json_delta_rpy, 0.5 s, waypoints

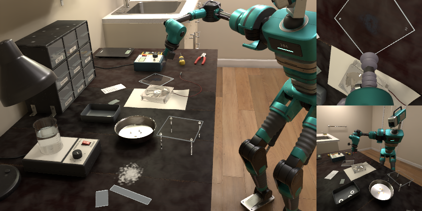R 367 -479 91, 26 -29 -92, -93 19 -33, 40. Camera 1144 659 625, -47 -74 -48, -82 56 -5

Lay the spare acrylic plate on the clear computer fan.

{"arm": {"position": {"x": 17.3, "y": -39.2, "z": -70.5}, "rotation": {"roll": 15.8, "pitch": 13.8, "yaw": 1.9}, "grip": 0.00}}
